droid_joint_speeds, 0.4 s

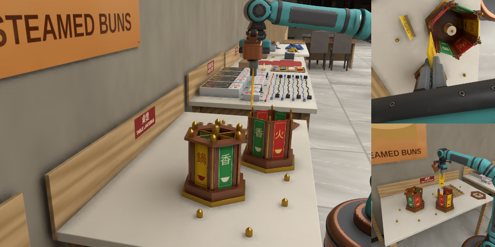R joints -21 2 81 0 97 -73, 633 217 356, 0 0 -100, -100 -7 0, 2. Camera 417 1602 580, 32 -90 -29, -94 -33 0

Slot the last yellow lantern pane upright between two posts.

[0.00, -0.02, 0.11, 0.00, -0.09, 0.00, 1.00]
